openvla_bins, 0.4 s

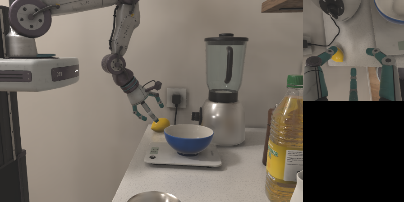R 6 48 965, 55 72 42, -60 70 -40, 68, tips 0 -46 124, 33 19 123, -34 20 123. Camera 329, 0 -98 -19

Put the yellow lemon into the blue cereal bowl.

129 118 183 130 100 120 182 128 116 128 143 137 129 113 137 129
